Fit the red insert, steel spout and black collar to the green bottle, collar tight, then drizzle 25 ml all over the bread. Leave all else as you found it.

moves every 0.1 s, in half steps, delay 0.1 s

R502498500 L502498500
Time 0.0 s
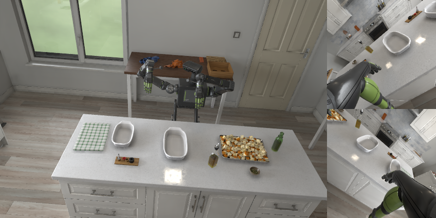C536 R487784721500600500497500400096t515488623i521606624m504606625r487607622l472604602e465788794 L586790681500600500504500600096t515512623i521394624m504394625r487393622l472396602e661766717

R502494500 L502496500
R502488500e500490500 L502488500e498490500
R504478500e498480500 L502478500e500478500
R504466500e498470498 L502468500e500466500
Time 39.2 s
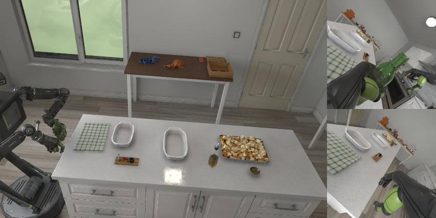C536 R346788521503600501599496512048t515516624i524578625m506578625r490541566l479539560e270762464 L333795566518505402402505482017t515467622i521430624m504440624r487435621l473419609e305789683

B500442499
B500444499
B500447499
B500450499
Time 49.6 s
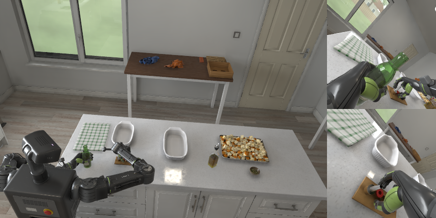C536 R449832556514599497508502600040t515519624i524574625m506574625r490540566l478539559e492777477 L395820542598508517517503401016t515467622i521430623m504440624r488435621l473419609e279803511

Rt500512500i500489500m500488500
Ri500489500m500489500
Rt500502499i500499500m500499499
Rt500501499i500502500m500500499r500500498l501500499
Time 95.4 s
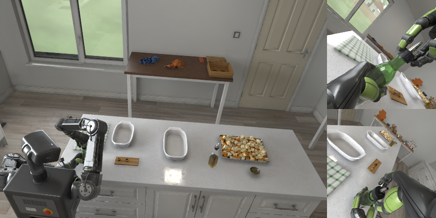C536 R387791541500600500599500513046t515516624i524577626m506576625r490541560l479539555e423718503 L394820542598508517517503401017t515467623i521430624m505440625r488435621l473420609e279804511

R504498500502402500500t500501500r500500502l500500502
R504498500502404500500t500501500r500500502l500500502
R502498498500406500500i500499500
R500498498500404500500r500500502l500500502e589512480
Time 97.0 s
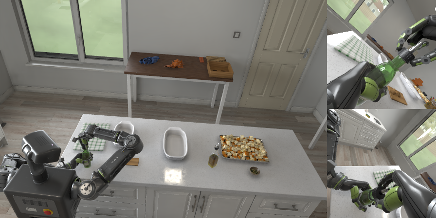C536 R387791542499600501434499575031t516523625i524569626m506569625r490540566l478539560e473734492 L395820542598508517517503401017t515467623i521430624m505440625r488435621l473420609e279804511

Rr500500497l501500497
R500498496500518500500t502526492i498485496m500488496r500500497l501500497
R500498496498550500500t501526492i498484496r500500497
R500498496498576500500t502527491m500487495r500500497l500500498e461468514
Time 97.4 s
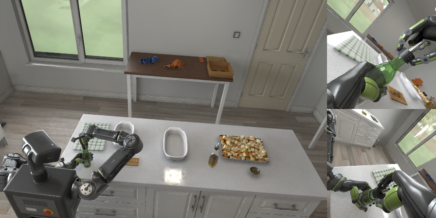C536 R388791542499600501442499581029t515524624i524569625m506568625r490540562l479540556e473733492 L395820542598508517517503401017t515467623i521430624m505440625r488435621l473420609e279804511

R500498496500592500500t504528491r500500497l500500498
R498498496500600500500t505532489i497483495m499485494l500500498
R498498496500588500500t506534487i497481494m499483493r500501497l500501498
R500498498500564498500t508534487i497482494l500501498 Lr501506498l501502500
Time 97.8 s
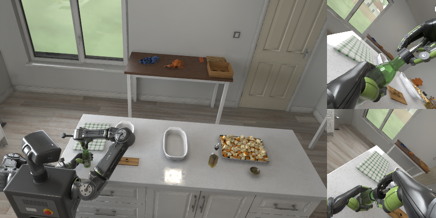C536 R387791541499600500504500600028t511525624i525567626m506568625r491540559l479540553e461726496 L395820542598508517517503401017t515467623i521430624m505440625r488435621l473420609e279804511

R502498496500548498500t511534487
R502498498500482500500t514534487r499501499l500501499 L500496498500500502500
hold
hold
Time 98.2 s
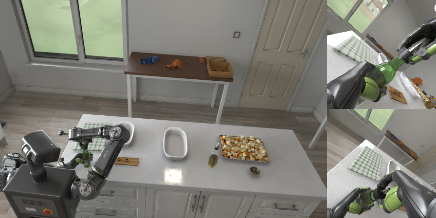C536 R387791541499600500515500599028t511525624i525567625m507568625r490541557l479541552e455723498 L395820542598509516516503401017t515467623i521430624m505440625r488435621l473421608e279803512

R500498496t511534486r500502499
hold
R498498498500506502500
R500498498500514502500e484490501
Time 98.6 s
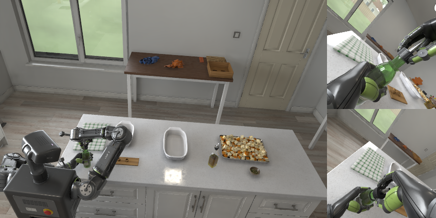C536 R387791541499600500513500599028t512525624i525567625m507569625r490543556l478541551e457724498 L395820542598509516516503401017t515467623i521430624m505440625r488435621l473421608e279803512

R500498498500522500500t512534487i496482494
R500498498500524500500
R500498498500524500500 L500498498500498500500
R500498498500526500500t514535487m498482493
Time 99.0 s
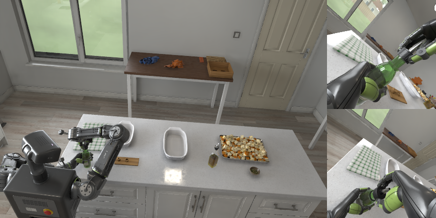C536 R387791541498600500527500596028t511525624i525567625m507569625r490543556l478541551e454722498 L395820541598509515515503401017t515467623i521430624m505440625r488435621l473421608e279803512

R500498498500524500500
R500498498500516500500t517535486 Lt503477492m500507497r500505499
R502498498500512500500
R502498498502512498500
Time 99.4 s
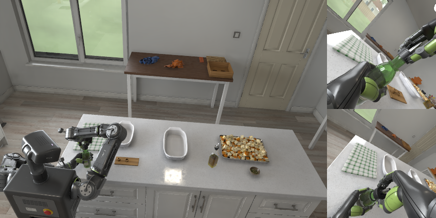C536 R387791541498600500539500592028t509525624i525567625m506569625r490543556l478541551e450722499 L395820541598509515515503401017t515467623i521430624m504440624r488435621l473421608e279803512

R500498498500498500500 L500496498500500502500
Rt519535486
hold
L502496498500496500500
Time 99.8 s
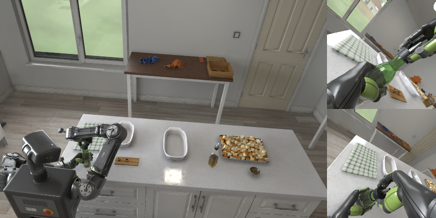C536 R387791541498600500538501593028t511525624i525567625m506568625r490543556l478541551e450722499 L395820541599509514513503401017t515467623i521430624m504441624r488435621l473421608e278802512

hold
Rt513529490i497485495m500486494
R500498496500490500500t507511498i499494499m500494498
R500498496502476500500t500499500i500501500m500501500 Lm500505498
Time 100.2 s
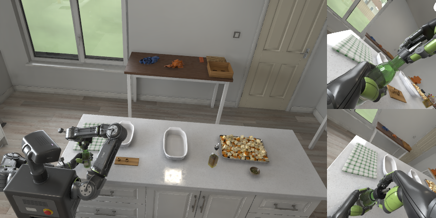C536 R387791541498600500537501593028t511525624i525567625m506569625r490543556l478541551e450722499 L395820541599509514514503401017t515467623i521430624m504441624r488435621l473421608e278803512

R502498496502474500500t500497500i500503500m499503500 L502498498500496502500
R502494496500480500500t500496500i500505500m499505500
R500478498500488500500t503491500i499509500m500510500r500500503l500499503
R500460498t503493500m501508500r500499504
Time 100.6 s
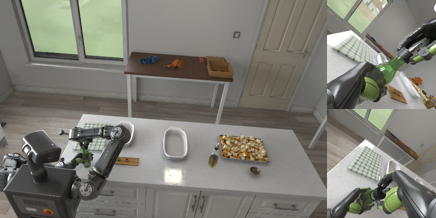C536 R387790541498600500520500598037t511521624i525572626m505573625r490543556l478541551e455724498 L395820541598509516516503401017t516467623i521430624m504441624r488435621l473421608e279803512

R500438498t503497500i499504500m501502500l501497504e503476480
R502424498r500498506l501499504e503472474 L498496496500500500500
R520428493500502500500i500499500l500499504e519478469
R543440486r500499504 L500496498
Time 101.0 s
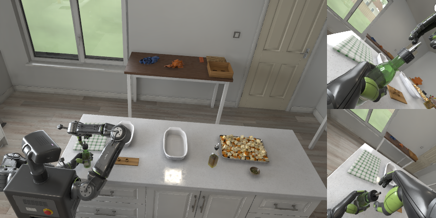C536 R388777541498600501519500598047t514516624i524577626m506578625r490541562l479539557e456719494 L395820541598509516516503401017t516467623i521430624m504441624r488435621l473421608e279803512

R577462479500502500500r500500502l500500502
R605484472500502498500
R619500469500498498500r500500501e597540432 L502498498
R623508467500492498500e603554420 L500498498500502500500
